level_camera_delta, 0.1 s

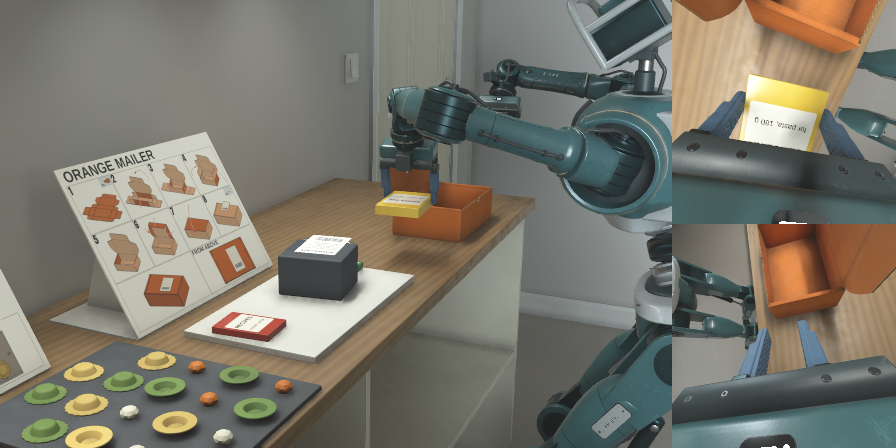R 390 371 2131, -30 71 -64, -90 1 43, 35. L 156 423 1739, 9 97 24, 94 0 -35, 90. Base. Camera 548, 0 27 96, 100 0 0

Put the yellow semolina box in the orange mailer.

R500500500500500500500 L529500546500511500490
